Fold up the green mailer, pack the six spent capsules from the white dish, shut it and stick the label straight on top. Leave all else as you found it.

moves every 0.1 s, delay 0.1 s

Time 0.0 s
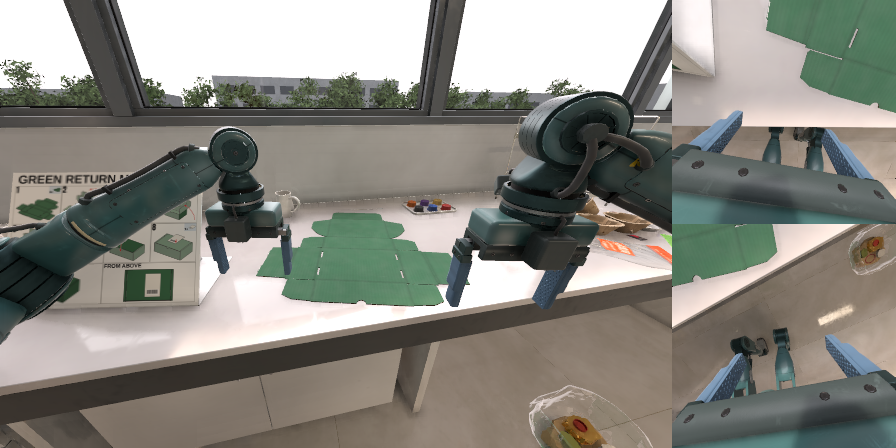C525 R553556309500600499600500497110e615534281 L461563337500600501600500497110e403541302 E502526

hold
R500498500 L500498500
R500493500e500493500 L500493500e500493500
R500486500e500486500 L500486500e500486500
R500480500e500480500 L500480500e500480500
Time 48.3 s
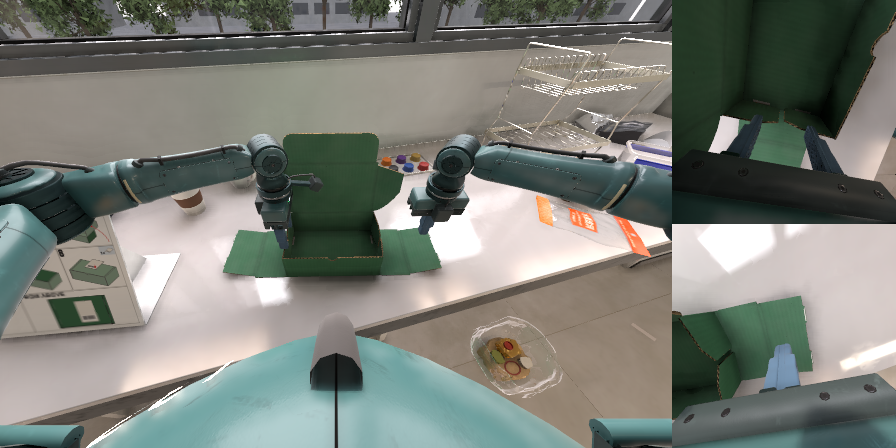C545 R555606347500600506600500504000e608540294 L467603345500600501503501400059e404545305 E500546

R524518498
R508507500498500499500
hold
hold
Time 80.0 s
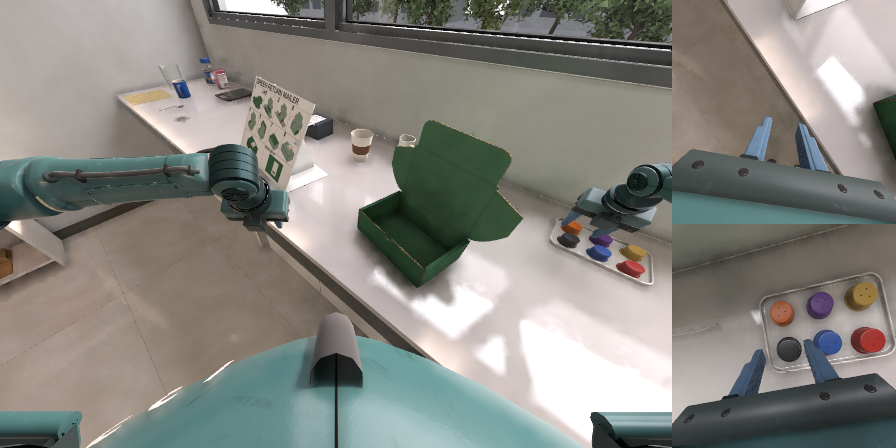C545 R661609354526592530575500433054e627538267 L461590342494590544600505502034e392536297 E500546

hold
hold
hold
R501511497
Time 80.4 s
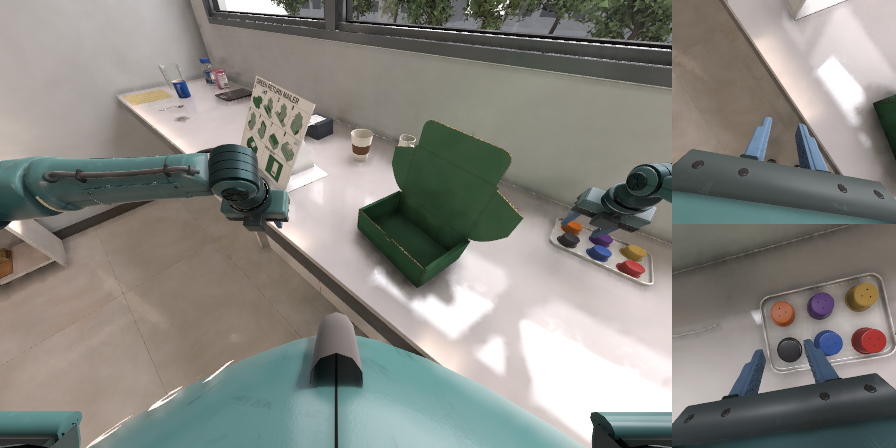C545 R661609354526592530575500433054e627538267 L461590342494590544600505502034e392536297 E500546

R501522495
R501525496
R500520499
R500512500
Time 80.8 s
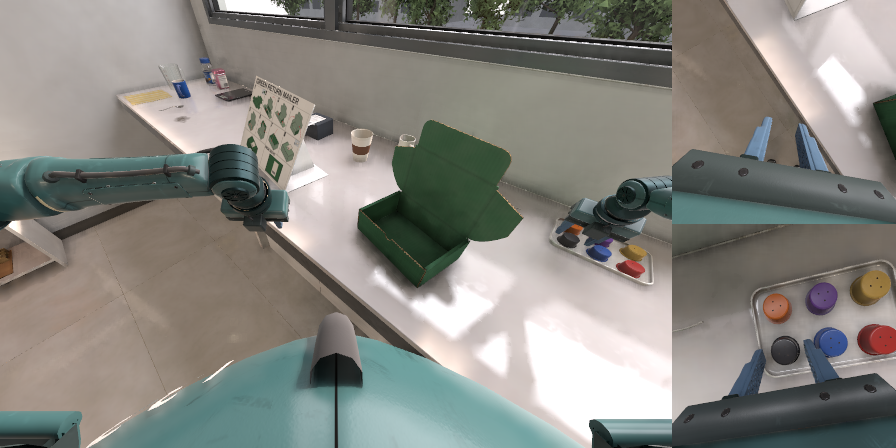C545 R661617353526592530575500433054e627540268 L461590342494590544600505502034e392536297 E500546

hold
hold
R500500500499500500474
hold
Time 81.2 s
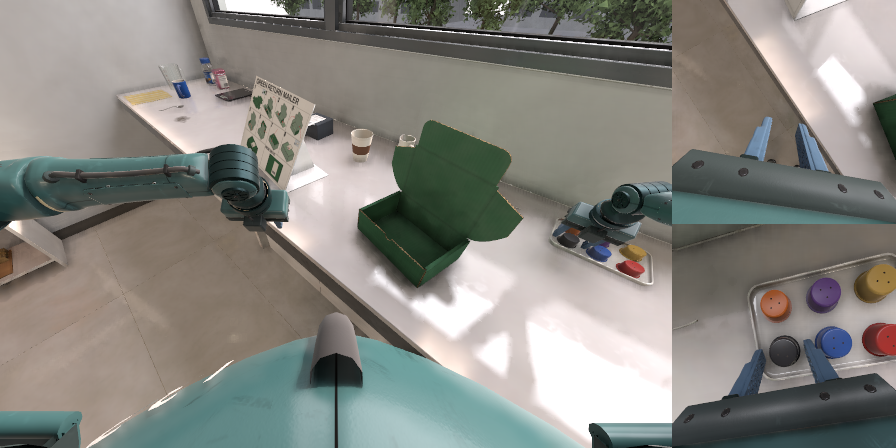C545 R661619353526592530575500433054e626541269 L461590342494590544600505502034e392536297 E500546

hold
hold
hold
R500500500
R500496500
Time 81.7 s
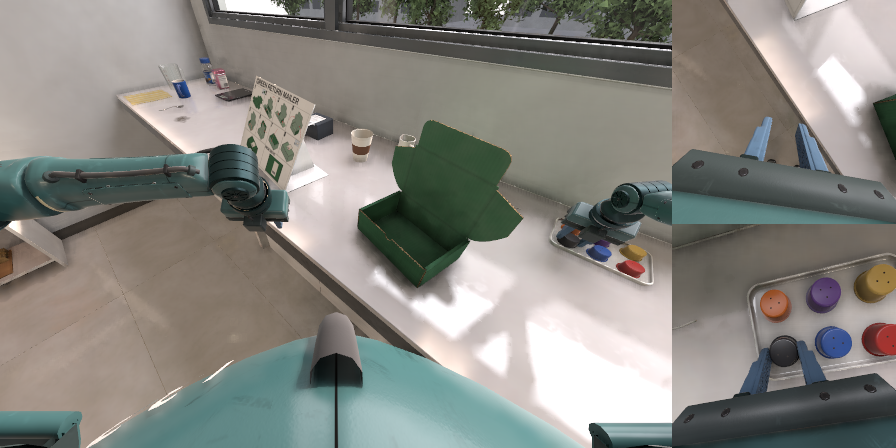C545 R661619353526592529575500433037e626541269 L461590342494590544600505502034e392536297 E500546

R498478499
R495458497
R485452491
R474456486500502500500
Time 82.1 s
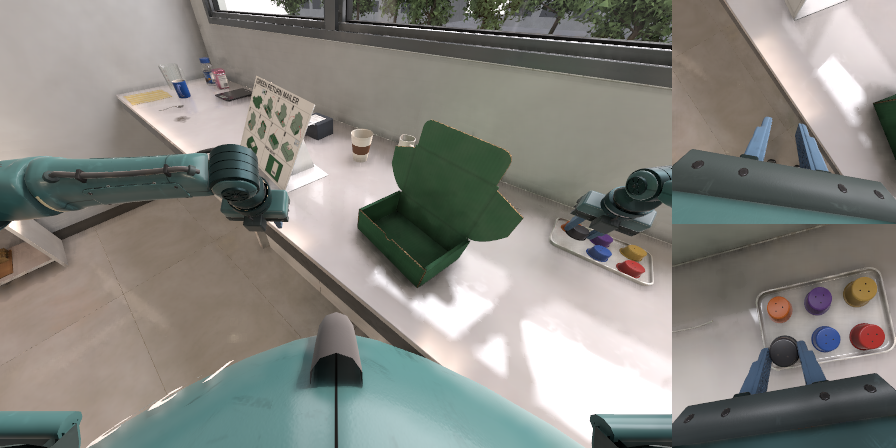C545 R659607352526592529575500433037e628538265 L461590342494590544600505502034e392536297 E500546

R466462483500503500500
R462466481500504501500
R460468480500504501500
R459469479499505501500
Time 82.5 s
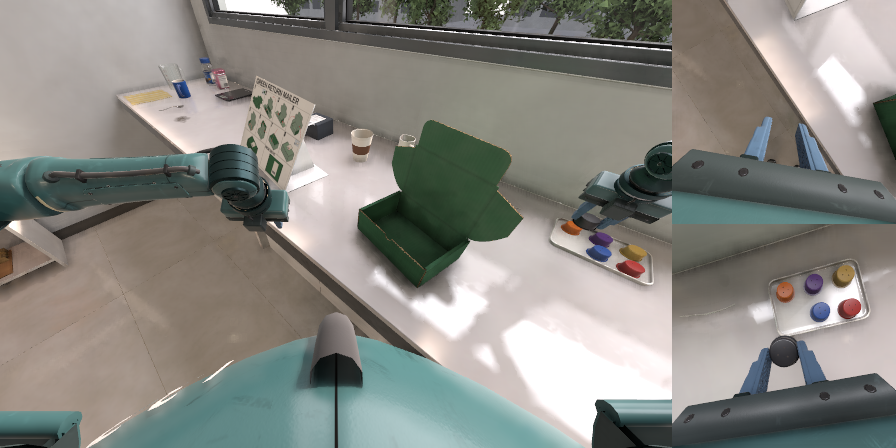C545 R645591344528592529571500430037e631535254 L461590342494590544600505502034e392536297 E500546

R459469479499505500500
R459469479499504500500
R459470479499504501500
R458472478499505501500
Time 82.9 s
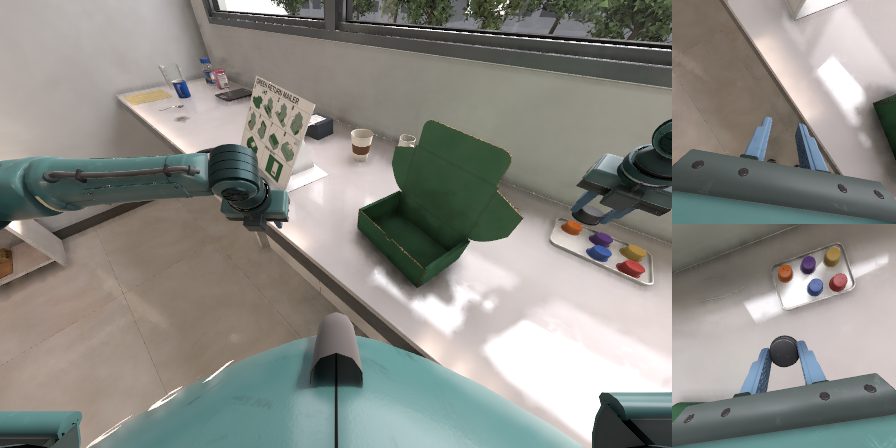C545 R628577336529592527567500426037e632534249 L461590342494590544600505502034e392536297 E500546

R455476477499505500500
R453482476499504500500e498492504
R452487476499504501500
R451492475500504501500
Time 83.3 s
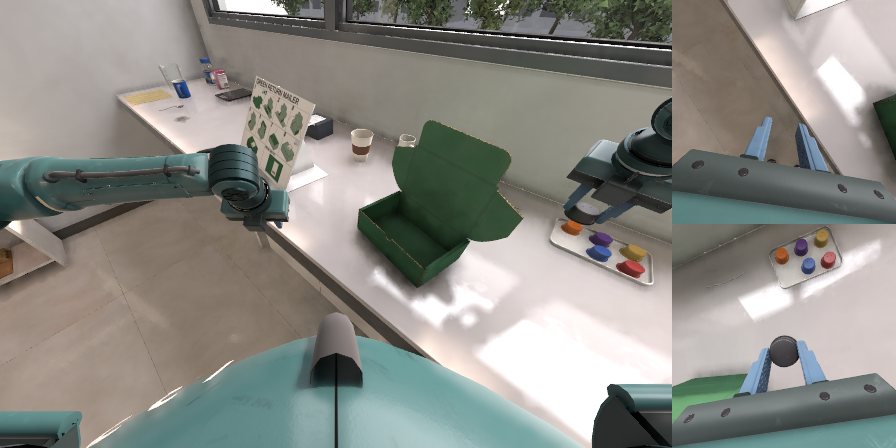C545 R609568326531592525562500421037e632532249 L461590342494590544600505502034e392536297 E500546

R450498476499505501500
R449501478499505500500
R448504488499504500500
R448508501e482483545
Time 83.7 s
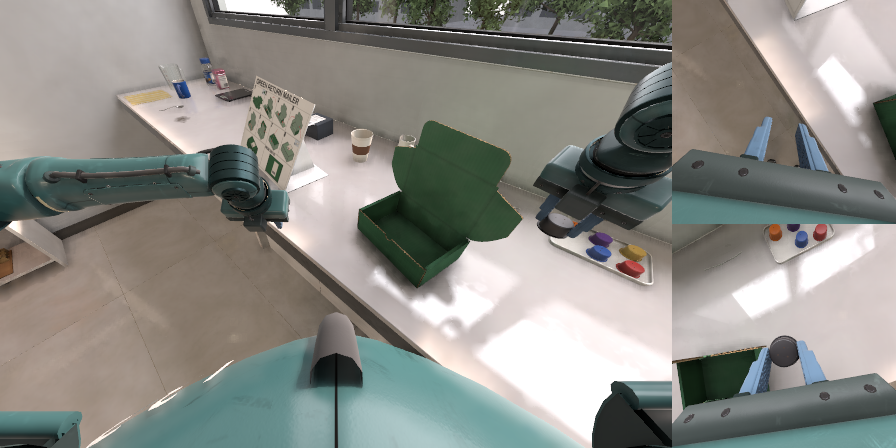C545 R588566317533592523556500417037e630529257 L461590342494590544600505502034e392536297 E500546

R455511520499501501500e475483549
R463513535e473488547
R470515543
R474515546
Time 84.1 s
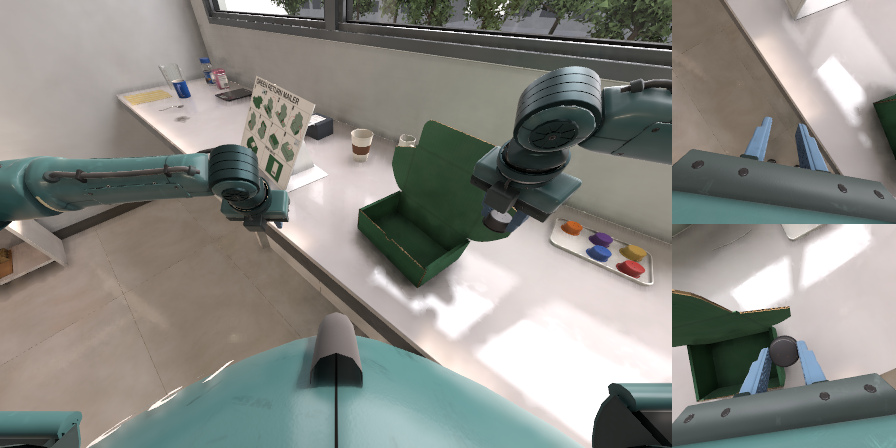C545 R570571326533592521555499416037e621522276 L461590342494590544600505502034e392536297 E500546

R475515548
R476514549
R476514548e466502531
R476515548e464502529
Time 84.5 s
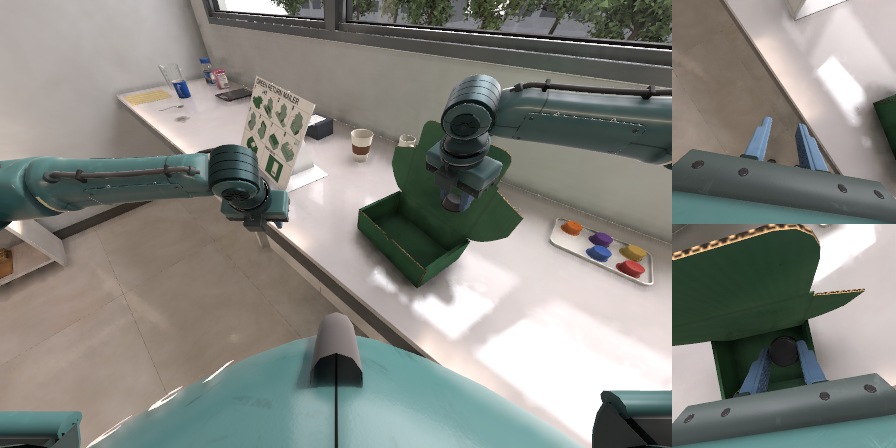C545 R560577346533592521555499416037e608523292 L461590342494590544600505502034e392536297 E500546

R476516549
R478520546
R482529538
R488536527
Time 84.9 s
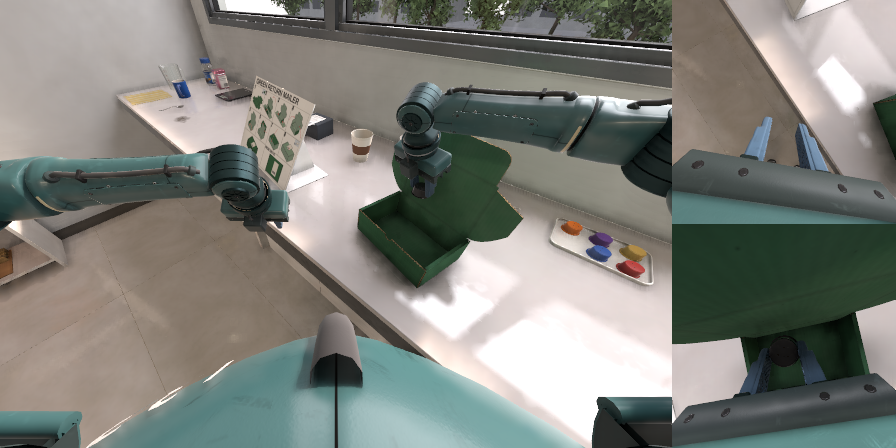C545 R550585365533592521555499416037e592526304 L461590342494590544600505502034e392536297 E500546

R494526514501500500500
R499510505
R501501501
hold
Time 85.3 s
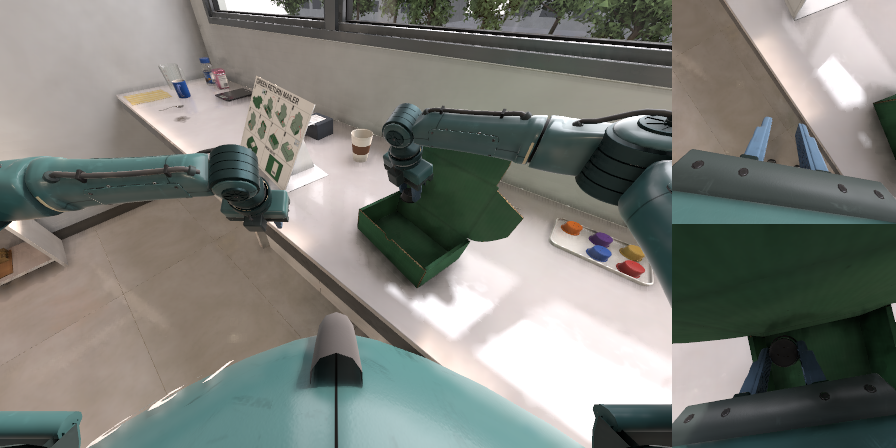C545 R547594370533592521555500416037e585531308 L461590342494590544600505502034e392536297 E500546

R500504500
R499523501
R499543501e495519503
R500551501e493523503
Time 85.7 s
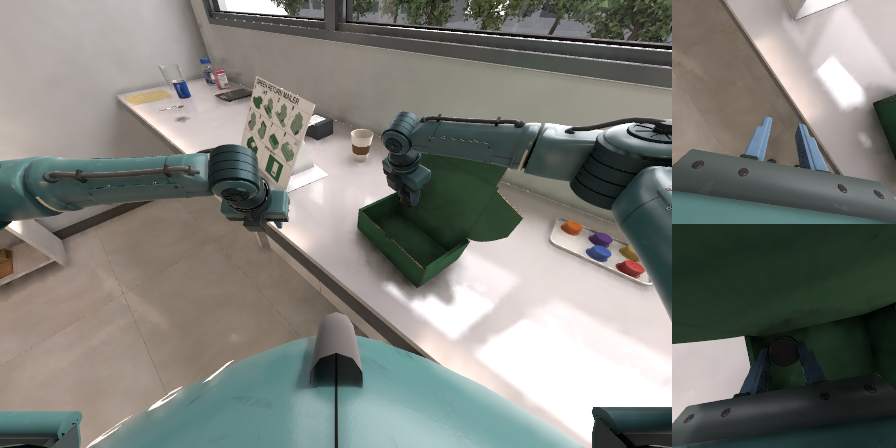C545 R547600370532592521555500416037e585533309 L461590342494590544600505502034e392536297 E500546

R500545501e492521503
R500535500e496517500
R500526500e495513501
R500515500
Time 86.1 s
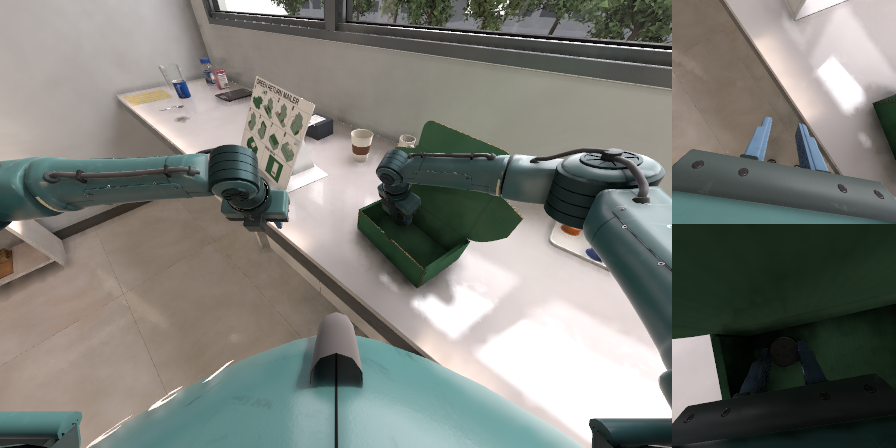C545 R547618370532592521555500416037e582542309 L461590342494590544600505502034e392537297 E500546

R500505500500500500512
hold
hold
hold
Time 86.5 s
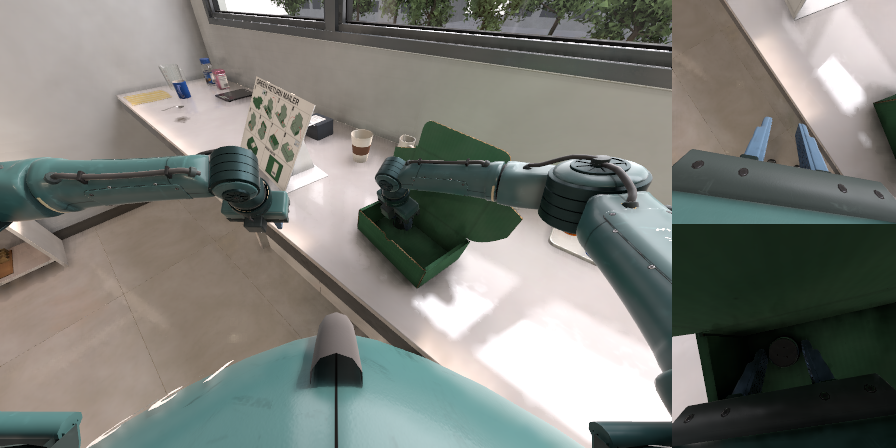C545 R547621370533592521555500416049e581544309 L461590342494590544600505502034e392537297 E500546

R500495499
R500476500
R500454500
R500443498
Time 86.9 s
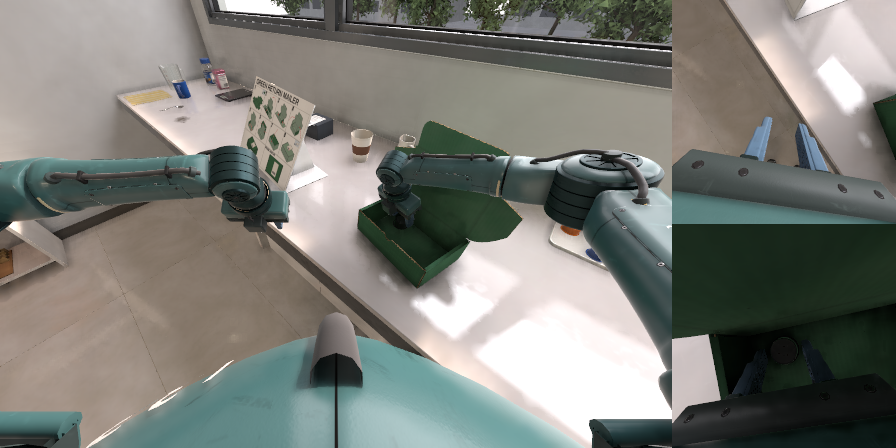C545 R547614370533592521555500416049e582542309 L461590342494590544600505502034e392537297 E500546

R502443494e511469495
R507446486e517469491
R512452476500500500506e523474487
R518463465e533481480
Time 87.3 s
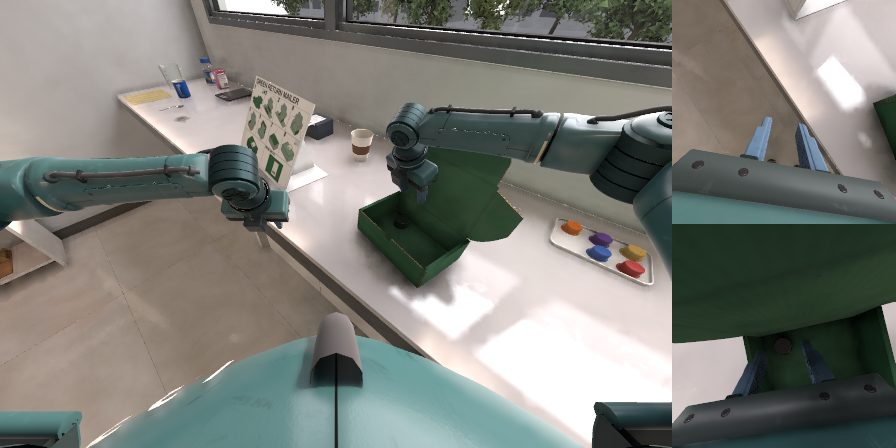C545 R549590366532592522555500417049e588530307 L461590342494590544600505502034e392537297 E500546

R522474457e536486476
R525480452
R525484450
R525486450
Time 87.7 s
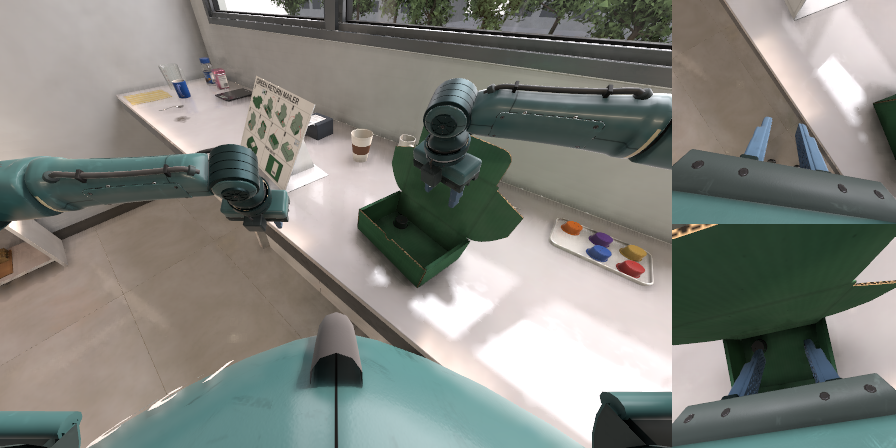C545 R559578348532592522555501417055e603523297 L461590342495590544600505502034e392536297 E500546

R525486451
R526486450
R527487451e530500459
R533487457499500500500
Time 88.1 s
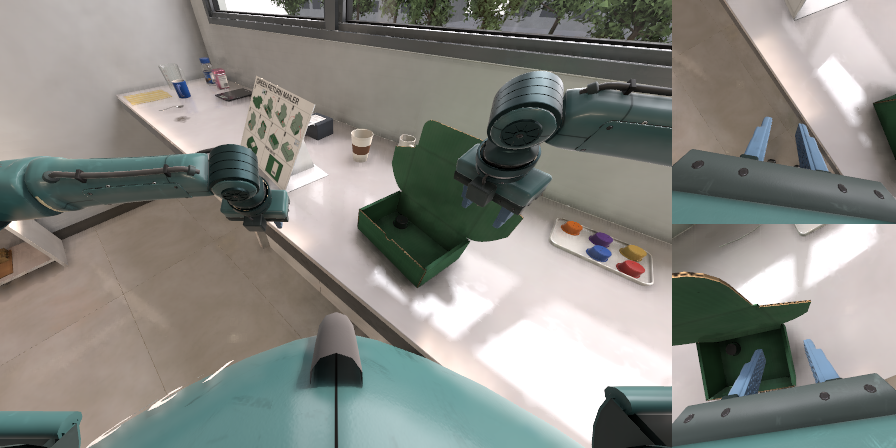C545 R569572327532592523555501417055e617523282 L461590342495590544600505502034e392536297 E500546

R541488466
R548492484499499500500
R553495502499498500500
R554498517
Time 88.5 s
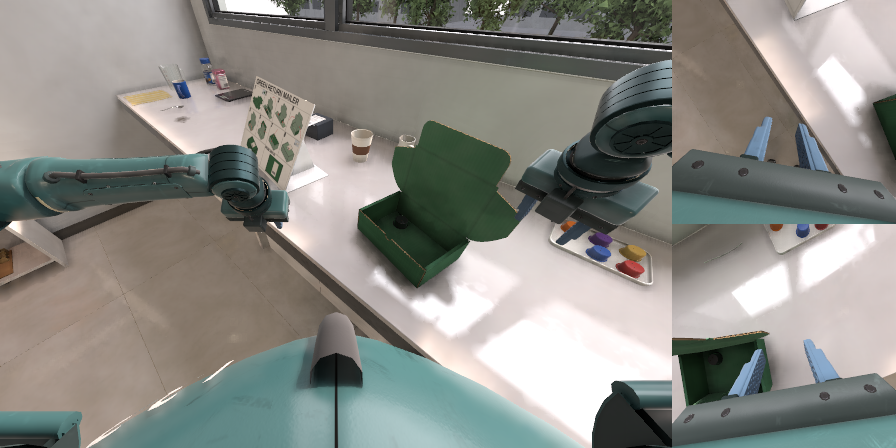C545 R587567317532592523557501418055e629527261 L461590342495590544600505502034e392537297 E500546

R552501523499498499500
R552506524500498499500
R553510522500498500500
R553515519500498500500
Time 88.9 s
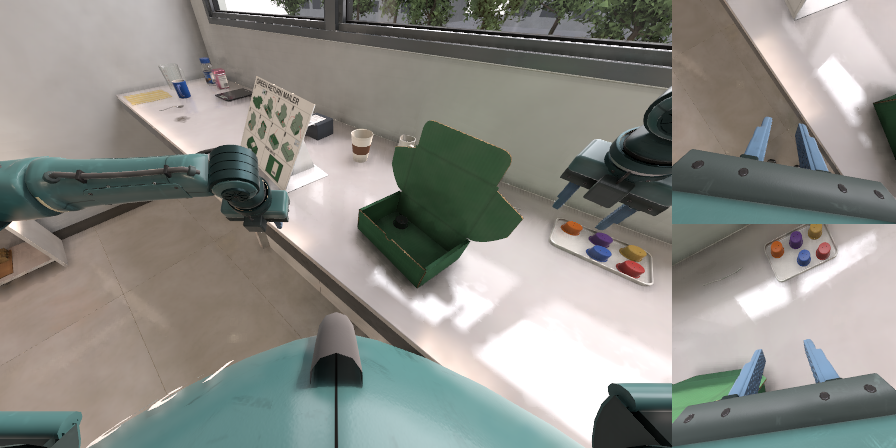C545 R610568326531592523559500419055e632532251 L461590342494590544600505502034e392537297 E500546

R552520516501498499500
R552525513501498499500
R551527511500498499500
R550528510500498500500
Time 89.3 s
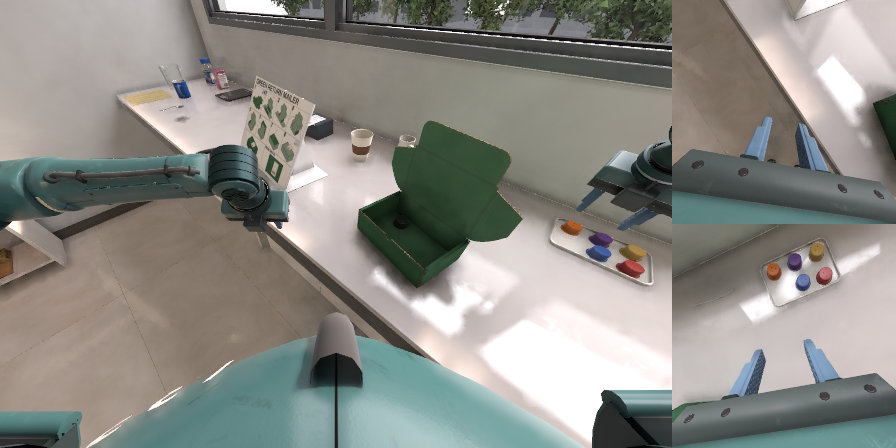C545 R632577332530592524561500421055e633534246 L461590342494590544600505502034e392537297 E500546

R550529510501498500500
R550529510501498499500
R549529510500498499500
R548531510500498499500
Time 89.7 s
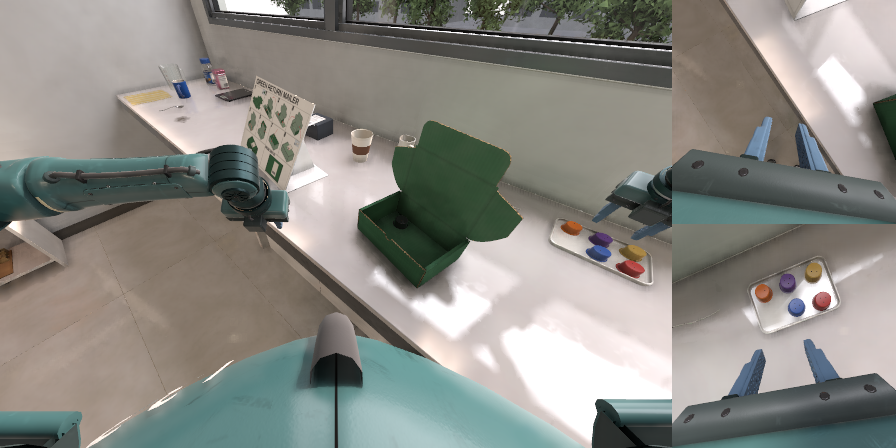C545 R653589336530592524563500423055e633536246 L461590342494590544600505502034e392537297 E500546

R546535511501498499500
R539541512501497500500
R529542512
R516528508500499499500e495501520
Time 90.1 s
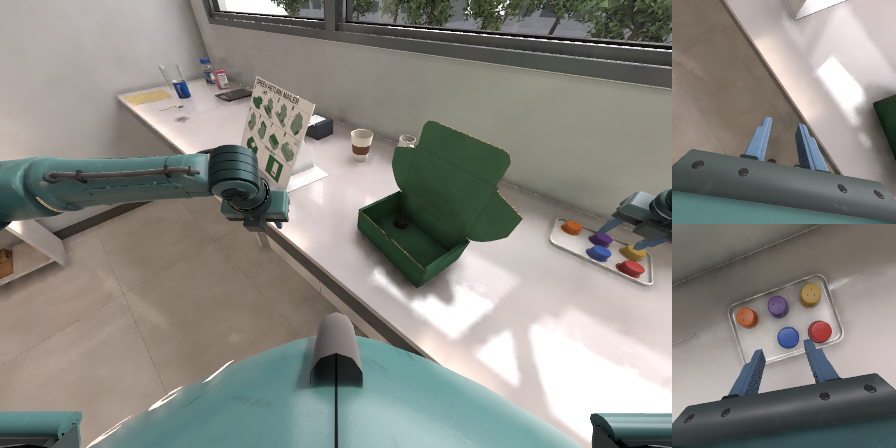C545 R670604340528592526566500425055e631538254 L461590342494590544600505502034e392537297 E500546

R506511503e498496510
hold
hold
R500501501
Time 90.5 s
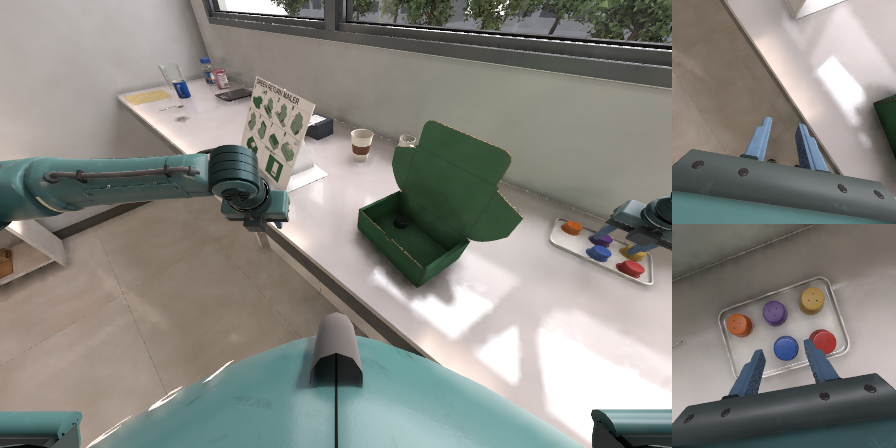C545 R673609341529592526567500425055e630537260 L461590342494590544600505502034e392537297 E500546

R500503501
R499512501
R500521501
R500524501
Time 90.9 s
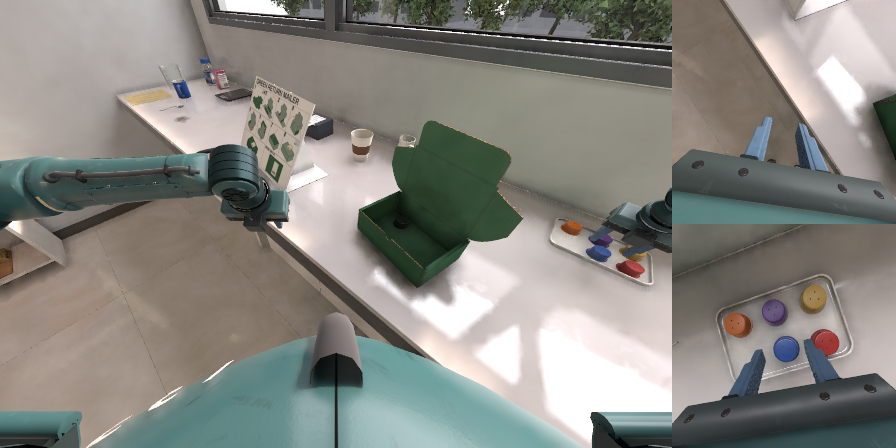C545 R673612342529592526567500425055e630538261 L461590342494590544600505502034e392536297 E500546

R500520501
R500511500
R500504500
hold
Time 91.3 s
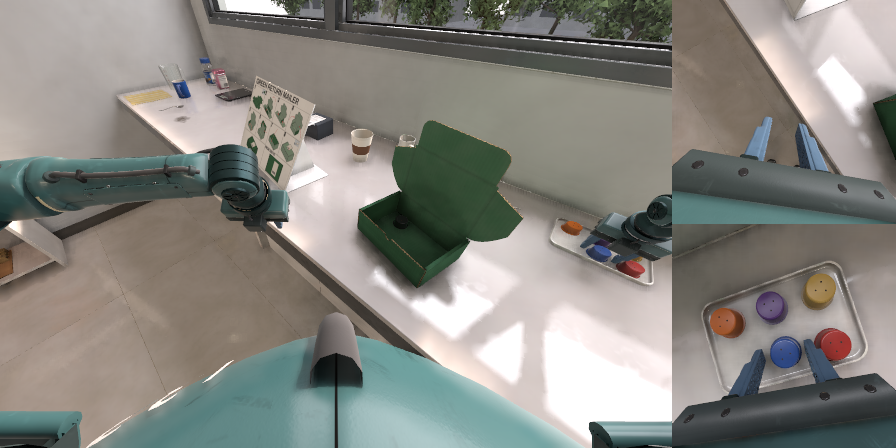C545 R673619342529592526567500425055e628541263 L461590342494590544600505502034e392536297 E500546

R500500500500500500474
hold
hold
hold
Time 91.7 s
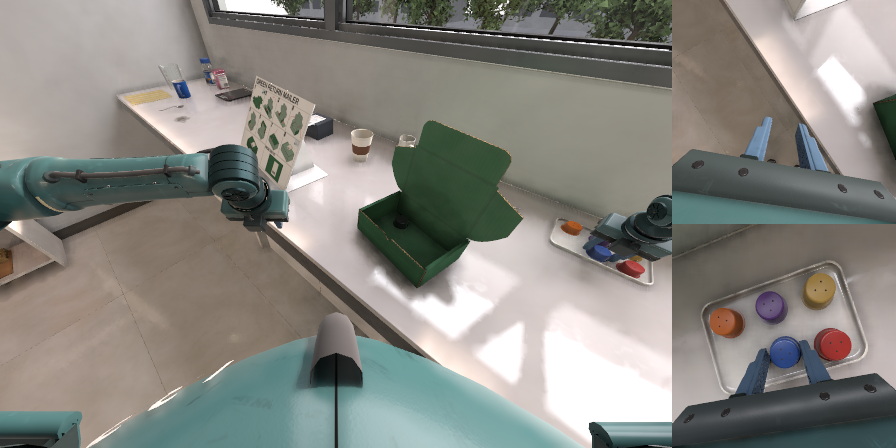C545 R673619342529592526567500425039e628541263 L461590342494590544600505502034e392536297 E500546

hold
hold
R500496500
R497477499
R492457498
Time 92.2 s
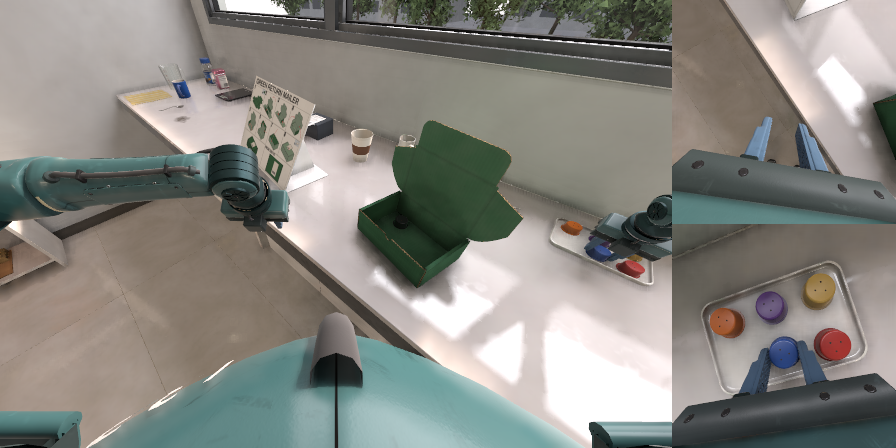C545 R673619342529592526567500425037e628541263 L461590342494590544600505502034e392536297 E500546

R480451495
R468457493500501500500
R458463491
R454467490500502501500
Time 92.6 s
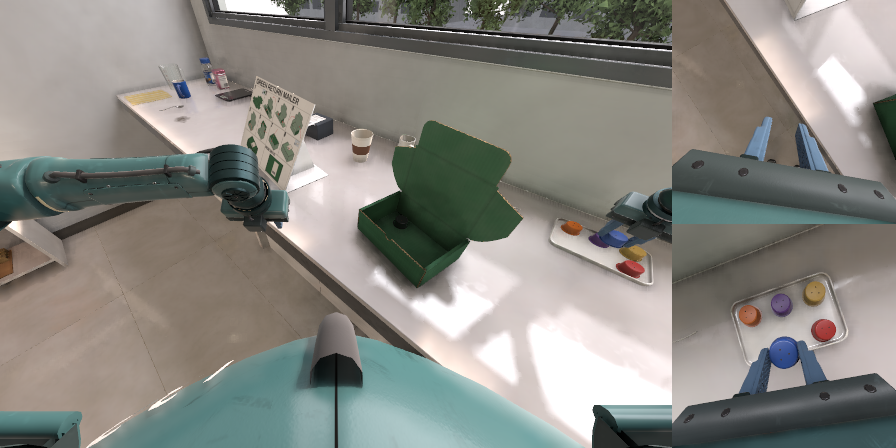C545 R665600340530592526566500425037e631536253 L461590342494590544600505502034e392536297 E500546

R452470490499503501500
R452471490499503501500
R452471490499502500500
R451471489500502500500
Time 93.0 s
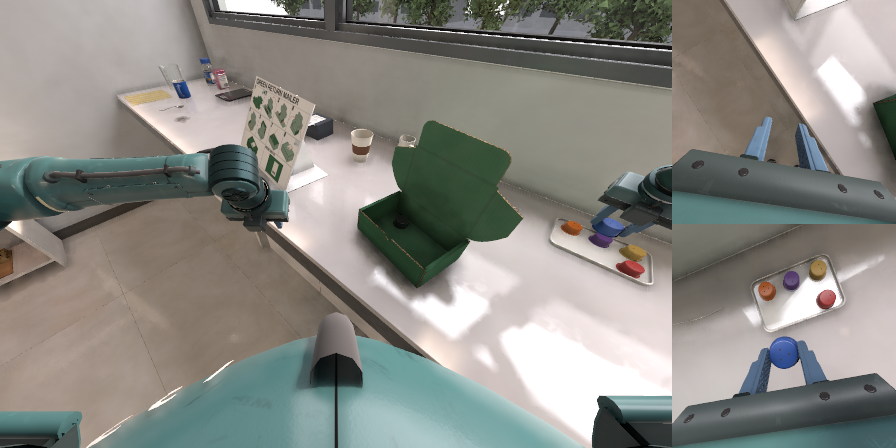C545 R646587336530592525564500423037e633535246 L461590342494590544600505502034e392536297 E500546

R451472489500502500500
R451473489499503501500
R449475487
R448479484499502501500e497490511
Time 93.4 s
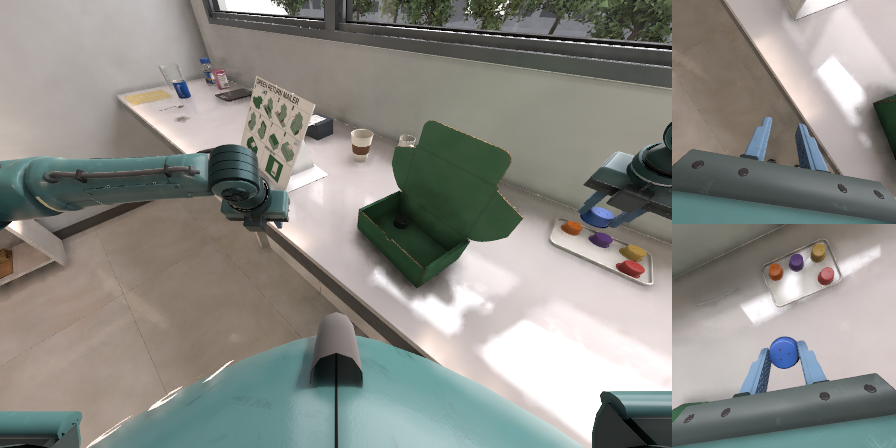C545 R625574331531592524561500421037e633534247 L461590342494590544600505502034e392536297 E500546

R447486480499502500500e497490512
R447491478499503500500e497490514
R448496476499503501500e496491516
R447499477499502501500
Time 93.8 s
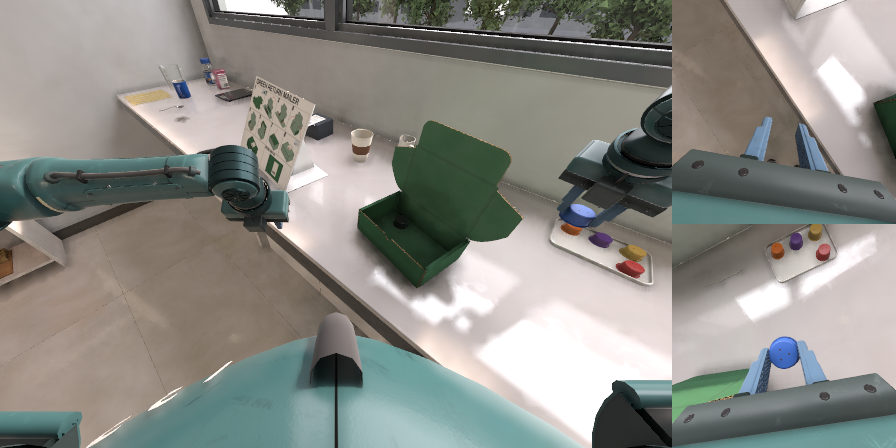C545 R604567323533592523558500419037e632530252 L461590342494590544600505502034e392536297 E500546

R446503483499502500500
R444506493
R447510509
R452514524e470485552
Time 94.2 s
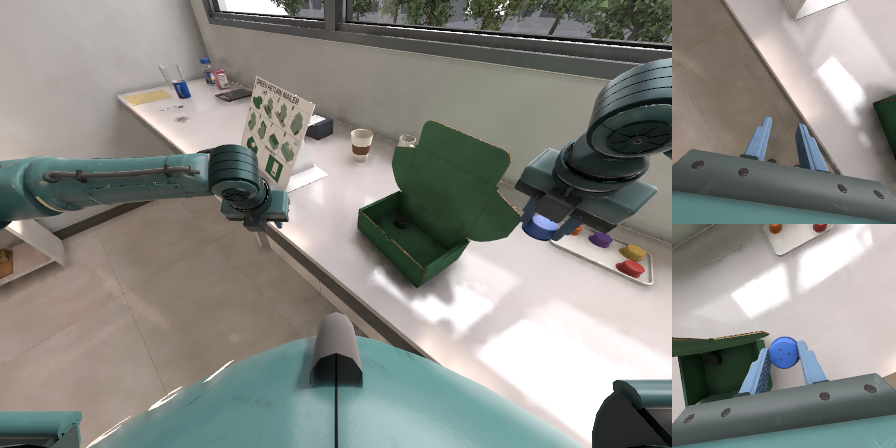C545 R581567316533592522555500417037e627525265 L461590342494590544600505502034e392536297 E500546

R458515535
R462515541
R465516543
R466516544
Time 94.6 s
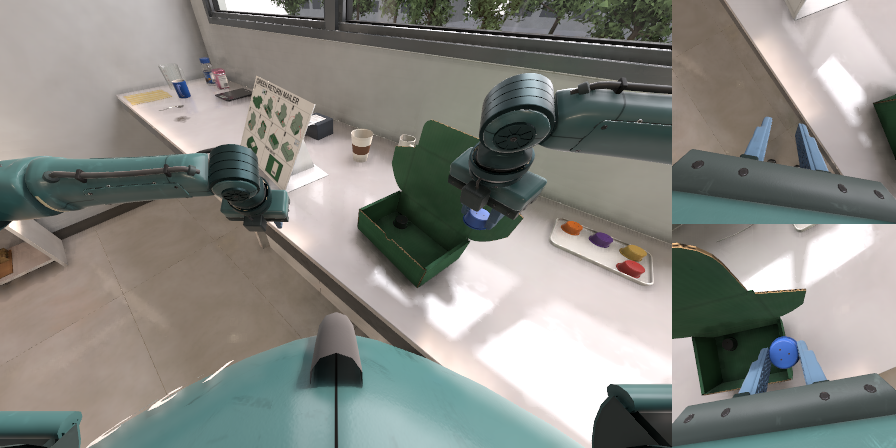C545 R563573329533592521555499417037e614521286 L461590342494590544600505502034e392536297 E500546

R465515545e461502534
R466515545e459504531
R466517544501500500500e458508528
R467521542e457511525
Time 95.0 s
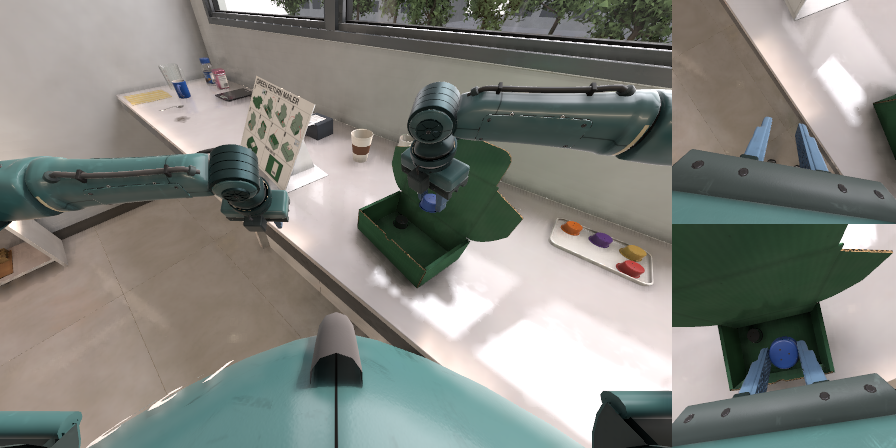C545 R548580348533592521555499417037e597522301 L461590342494590544600505502034e392536297 E500546

R473530535e464516519
R481536525e474520513
R491526514e486515507
R497511505e495504502
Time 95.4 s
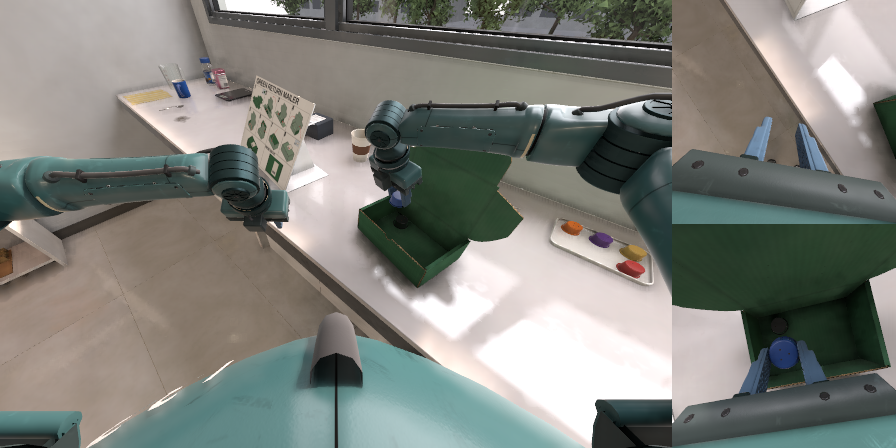C545 R537592362533592521555499416037e582528309 L461590342494590544600505502034e392536297 E500546

hold
hold
hold
hold
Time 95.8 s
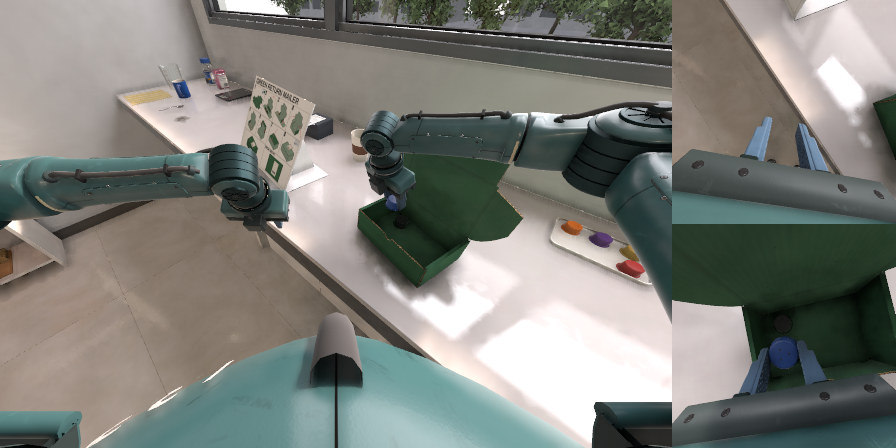C545 R536594363533592522555500417037e580529310 L461590342494590544600505502034e392536297 E500546

R500522501
R500544501
R500551500
R500543500
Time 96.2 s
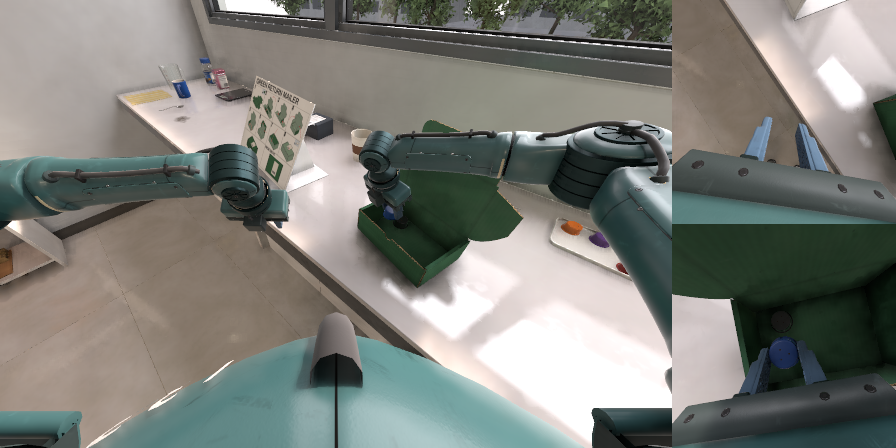C545 R536606363533592521555499416037e579534310 L461590342494590544600505502034e392536297 E500546

R500535500
R500526500e495510501
R500514500e498504500
R500504500500500500511
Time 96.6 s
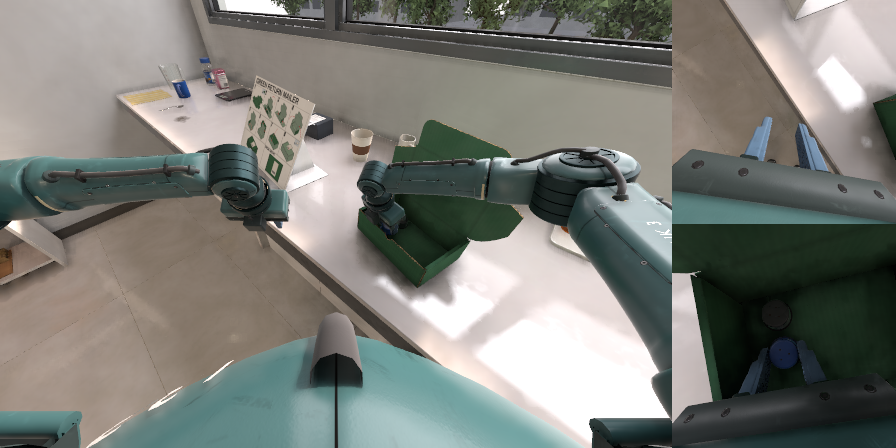C545 R536619363533592522555500417037e577542311 L461590342494590544600505502034e392536297 E500546

hold
hold
hold
R500496500
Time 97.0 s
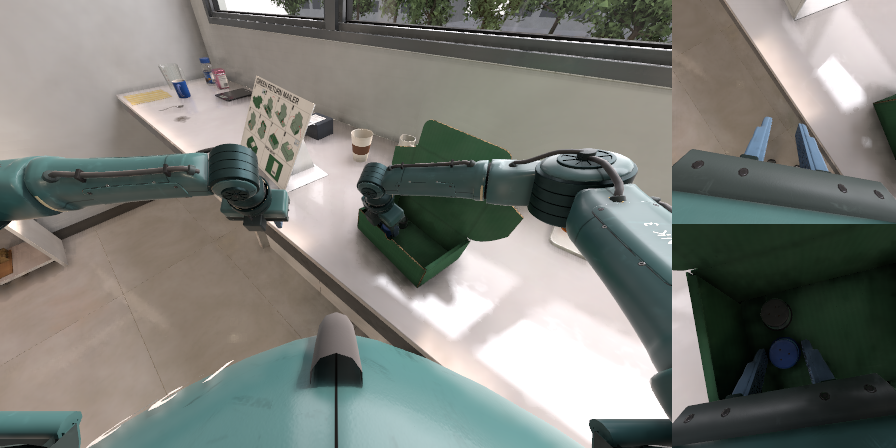C545 R536620363533592521555500417048e577543311 L461590342494590544600505502034e392536297 E500546

R500476500
R500455500
R500444498e511469496
R503443495e510469496
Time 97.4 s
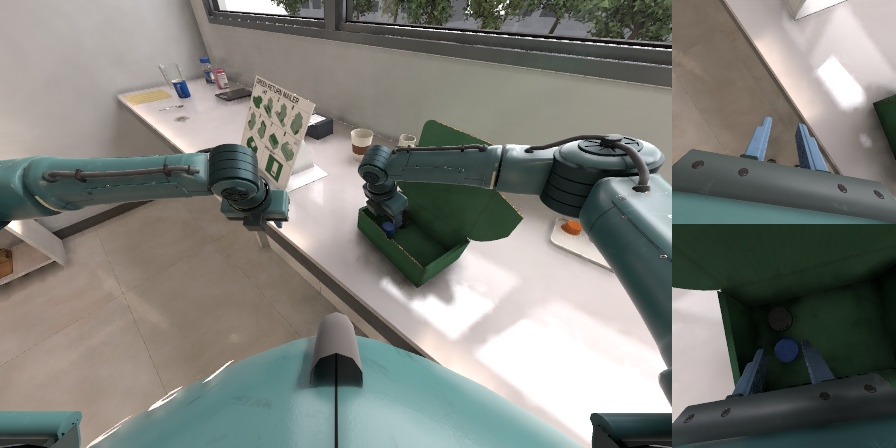C545 R536607363533592522555500417048e579538311 L461590342494590544600505502034e392536297 E500546

R509446489500500500500e517472492
R516452480500500500506e525473487
R523464470
R528472463
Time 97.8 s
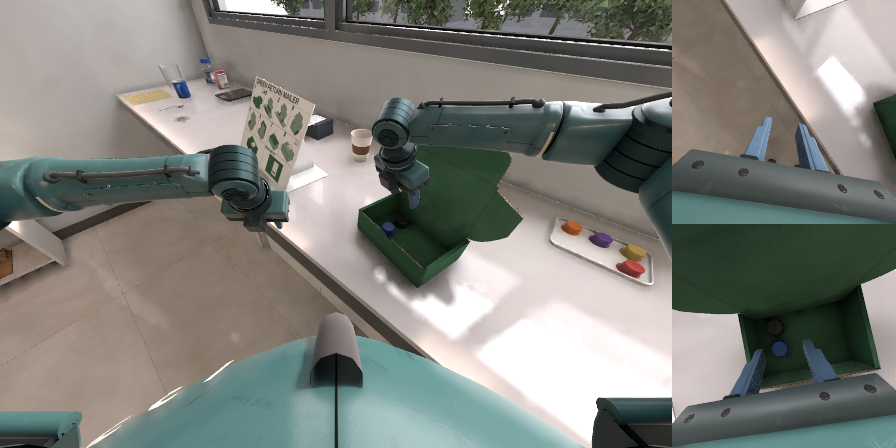C545 R541585357532592522556501417054e586526307 L461590342494590544600505502034e392536297 E500546

R532480458
R534484457
R534486457
R534486457
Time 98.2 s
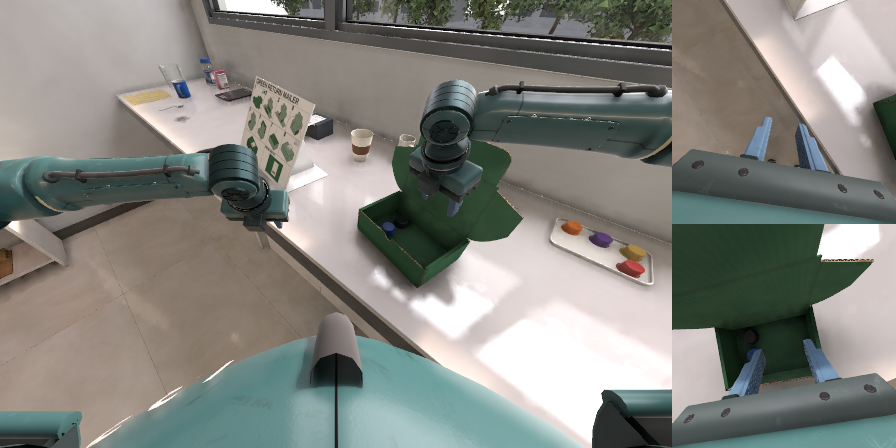C545 R555576340533592523556501417054e603521296 L461590342495590544600505502034e392536297 E500546

R534486456e535496461
R535487457
R538488462
R544489469
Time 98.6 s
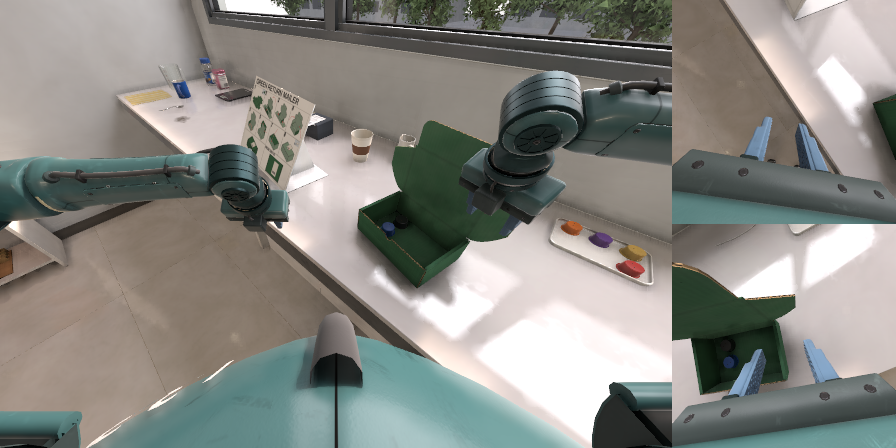C545 R569570322533592523556501417054e618521280 L461590342495590544600505502034e392536297 E500546

R549491484499500500500
R553493499
R553497513499500500500
R553501521
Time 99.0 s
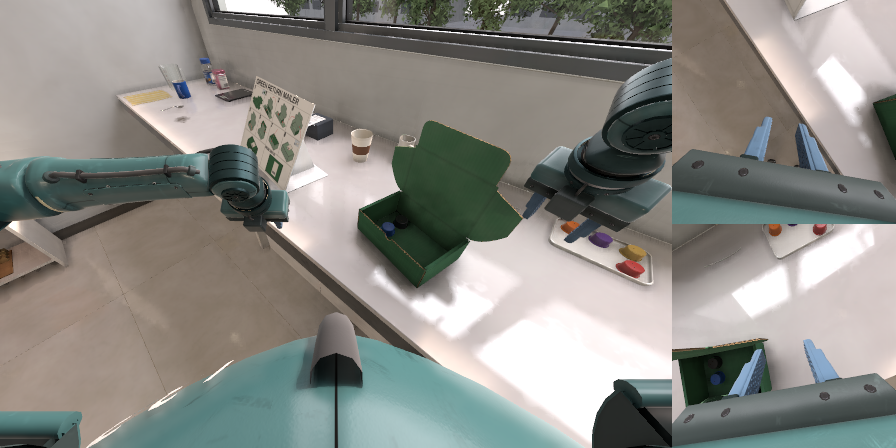C545 R590566317532592522556501417054e629527259 L461590342495590544600505502034e392536297 E500546

R552504522
R553506520500499500500
R554511516
R554515512
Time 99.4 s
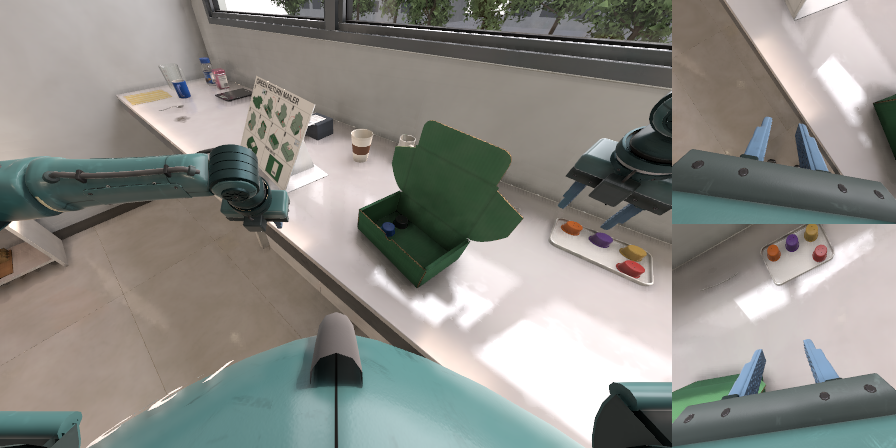C545 R613568326531592522557500417054e632532250 L461590342494590544600505502034e392536297 E500546

R553520507
R552523503500499499500
R552525500
R551525499
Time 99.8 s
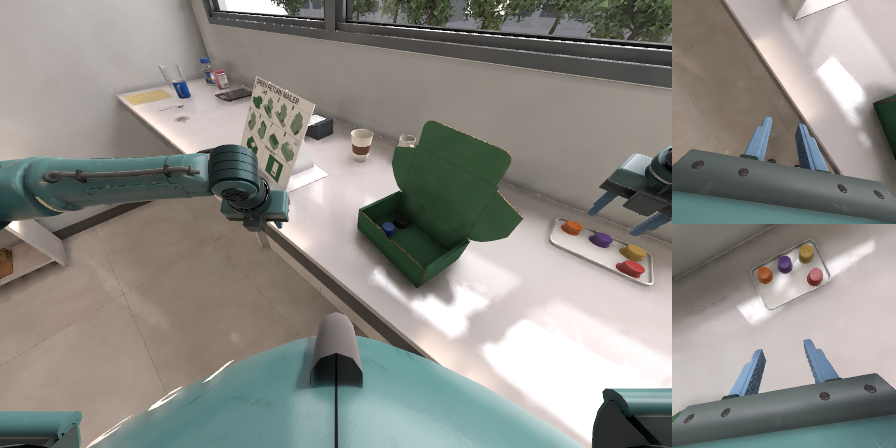C545 R635577328532592522557500418054e633535243 L461590342494590544600505502034e392536297 E500546

R552525499
R551525499501499500500
R551525499
R552526499
